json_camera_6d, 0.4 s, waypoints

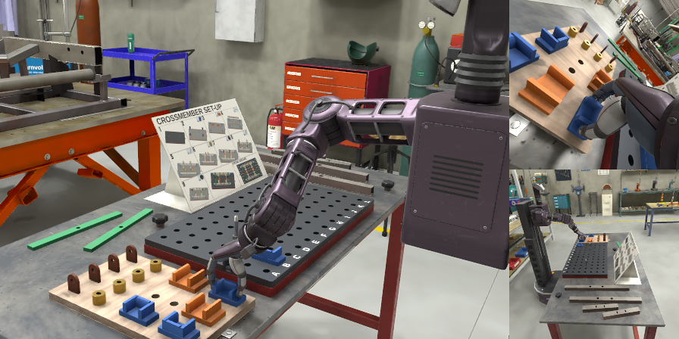R -56 238 1096, -3 95 30, -84 -19 51, 47, tips 13 9 104, 20 67 106, 6 68 105, -8 34 55, -18 33 50. Base. Camera 588, 3 -95 -31
{"arm": {"position": [-0.056, 0.238, 1.096], "rotation": [-0.540, 0.238, -0.807, -0.841, -0.189, 0.507], "gripper": 0.047, "thumb": [0.013, 0.009, 0.104], "index": [0.020, 0.067, 0.106], "middle": [0.006, 0.068, 0.105], "ring": [-0.008, 0.034, 0.055], "little": [-0.018, 0.033, 0.050]}, "base": [0.000, 0.000, 0.000]}

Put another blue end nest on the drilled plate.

{"arm": {"position": [-0.056, 0.222, 1.091], "rotation": [-0.540, 0.238, -0.807, -0.841, -0.190, 0.507], "gripper": 0.028, "thumb": [0.014, 0.033, 0.100], "index": [0.019, 0.057, 0.105], "middle": [0.004, 0.056, 0.103], "ring": [-0.008, 0.034, 0.052], "little": [-0.018, 0.033, 0.048]}, "base": [0.000, 0.000, 0.000]}
